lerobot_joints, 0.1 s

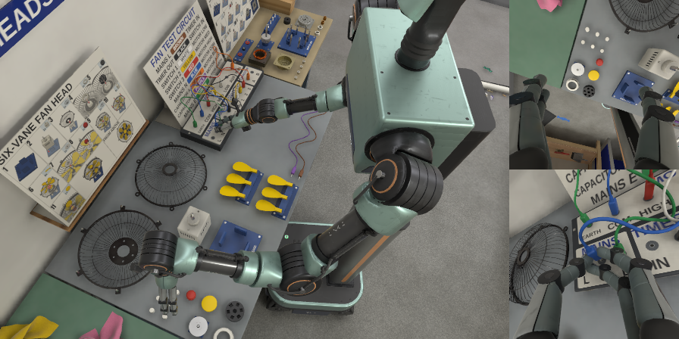R joints -14 8 81 -7 -17 138, 487 -318 871, 78 -9 -62, -41 -82 -39, 0, tips 0 -10 146, 12 11 146, -12 -5 141. L joints 25 17 89 17 -114 90, 529 340 1080, 0 0 -100, 0 -100 0, 126, tips 0 75 145, 12 -74 147, -12 -74 147. Torso joints 931. Base. Camera 356 581 2070, -1 -51 -86, -100 -5 5
{"right_j1.pos": -13.9, "right_j2.pos": 8.3, "right_j3.pos": 81.4, "right_j4.pos": -7.1, "right_j5.pos": -16.5, "right_j6.pos": 138.3, "right_grip.pos": 0, "right_thumb_x.pos": 0.0, "right_thumb_y.pos": -10.1, "right_thumb_z.pos": 145.5, "right_index_x.pos": 11.5, "right_index_y.pos": 11.3, "right_index_z.pos": 146.0, "right_middle_x.pos": -11.5, "right_middle_y.pos": -5.1, "right_middle_z.pos": 141.3, "left_j1.pos": 25.1, "left_j2.pos": 16.7, "left_j3.pos": 88.5, "left_j4.pos": 16.5, "left_j5.pos": -113.7, "left_j6.pos": 89.5, "left_grip.pos": 100, "left_thumb_x.pos": 0.0, "left_thumb_y.pos": 75.1, "left_thumb_z.pos": 145.4, "left_index_x.pos": 11.5, "left_index_y.pos": -74.1, "left_index_z.pos": 146.5, "left_middle_x.pos": -11.5, "left_middle_y.pos": -74.1, "left_middle_z.pos": 146.5, "t1.pos": 930.5, "forward.pos": 0.0, "left.pos": 0.0, "turn_left.pos": 0.0}

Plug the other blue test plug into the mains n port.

{"right_j1.pos": -13.5, "right_j2.pos": 8.2, "right_j3.pos": 80.3, "right_j4.pos": -6.5, "right_j5.pos": -15.7, "right_j6.pos": 137.7, "right_grip.pos": 0, "right_thumb_x.pos": 0.0, "right_thumb_y.pos": 1.7, "right_thumb_z.pos": 140.7, "right_index_x.pos": 11.5, "right_index_y.pos": -6.8, "right_index_z.pos": 137.7, "right_middle_x.pos": -11.5, "right_middle_y.pos": -4.6, "right_middle_z.pos": 141.5, "left_j1.pos": 25.2, "left_j2.pos": 16.6, "left_j3.pos": 88.4, "left_j4.pos": 16.4, "left_j5.pos": -113.7, "left_j6.pos": 89.5, "left_grip.pos": 100, "left_thumb_x.pos": 0.0, "left_thumb_y.pos": 75.2, "left_thumb_z.pos": 145.4, "left_index_x.pos": 11.5, "left_index_y.pos": -74.1, "left_index_z.pos": 146.5, "left_middle_x.pos": -11.5, "left_middle_y.pos": -74.1, "left_middle_z.pos": 146.5, "t1.pos": 930.5, "forward.pos": 0.0, "left.pos": 0.0, "turn_left.pos": 0.0}
